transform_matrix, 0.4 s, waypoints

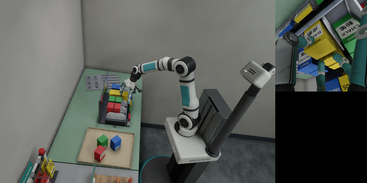R 419 -412 159, 29 -6 -95, 93 -20 30, 56, tips 0 -36 147, 108 -35 133, 21 29 147, -21 29 146, -110 -36 132. Base. Camera 654 774 1228, -21 -73 -65, -98 16 13
matrix: 0.207 0.933 0.295 0.419 0.978 -0.197 -0.064 -0.412 -0.002 0.302 -0.953 0.159; gripper: 0.056; thumb: 0.000 -0.036 0.147; index: 0.108 -0.035 0.133; middle: 0.021 0.029 0.147; ring: -0.021 0.029 0.146; little: -0.110 -0.036 0.132
base: 0.000 0.000 0.000

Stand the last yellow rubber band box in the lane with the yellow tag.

matrix: 0.207 0.932 0.296 0.416 0.978 -0.196 -0.066 -0.410 -0.003 0.303 -0.953 0.174; thumb: 0.000 -0.037 0.147; index: 0.113 -0.036 0.129; middle: 0.021 0.030 0.147; ring: -0.020 0.029 0.146; little: -0.113 -0.037 0.129
